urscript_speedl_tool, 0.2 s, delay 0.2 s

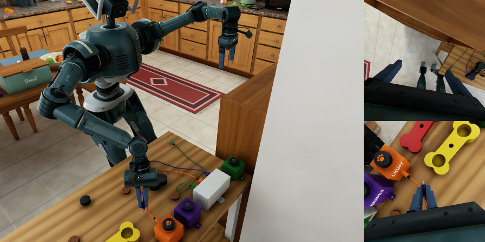R -138 757 593, 5 90 -42, -99 0 -12, 11. L 207 455 1154, 0 100 0, -52 0 -85, 110. Base. Camera 820, 0 56 83, 100 0 0

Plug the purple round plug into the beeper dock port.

speedl(in_tool([-0.030, -0.139, -0.032, 0.44, 0.00, -0.93]), a=5) # right
rq_move(255) # right
speedl(in_tool([0.000, 0.000, 0.000, 0.00, 0.00, 0.00]), a=5) # left
rq_move(0) # left
set_base([0.000, 0.000, 0.00])
